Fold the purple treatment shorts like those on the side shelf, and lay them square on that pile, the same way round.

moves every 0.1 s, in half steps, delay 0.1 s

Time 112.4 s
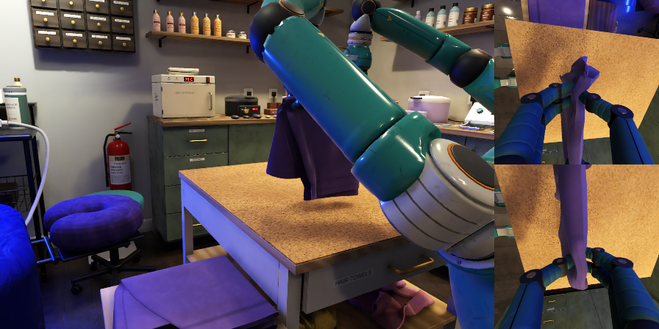C512 R565507480494599512452487587003t500491643i512511645m488511645e632484460 L526507459493599512453486587002t500509643i512490645m488491645e505477385

B500540501
B500541500
B500540500
B501540500
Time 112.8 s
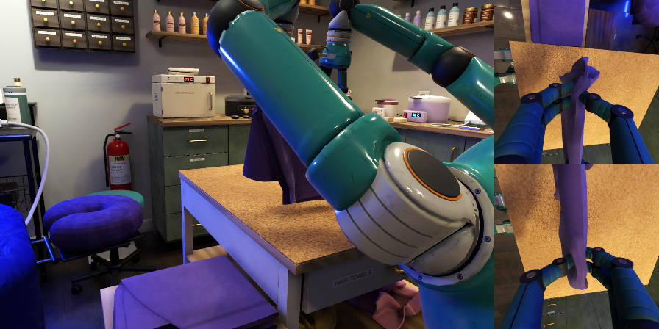C512 R550507472494599512452486587003t500491643i512511645m488511645e616484452 L510507451493599512453486587002t500509643i512490645m488491645e490477377

B501539500
B500538500
B500538500
B500537501
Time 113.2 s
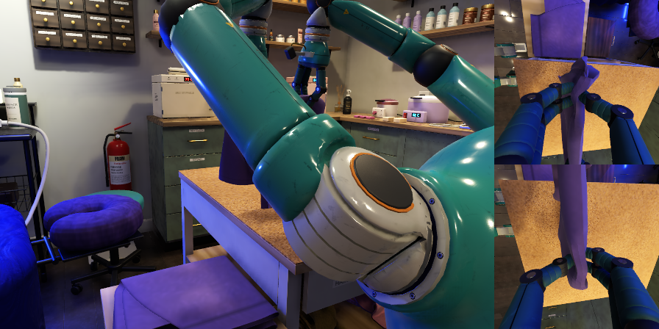C512 R536507465494599512452487587003t500491643i512511645m488511645e605484446 L497507444493599512453486587002t500509643i512490645m488491645e478477371

B500536501
B500534500
B501534500
B501533500
